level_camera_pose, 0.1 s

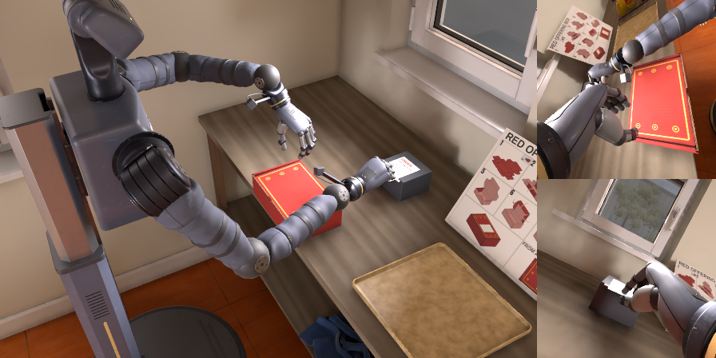R 287 969 1202, 50 66 56, 60 -73 32, 0, tips 15 39 125, 16 58 126, 6 43 74, -10 40 66, -21 39 59. L 29 892 1229, -5 100 3, -82 -6 57, 44, tips 15 -17 124, 21 -76 125, 4 -76 125, -12 -77 122, -28 -78 109. Base. Camera 1808, -3 63 78, 100 5 0
R572742551550566556560427532000t500500500i500500500m500500500r500500500l500500500 L507723557495600503418494557044t500500500i500500500m500500500r500500500l500500500 B500500500

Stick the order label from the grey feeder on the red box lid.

Rt500505497i501491497m500500497r500500497l500500498 Li500499500
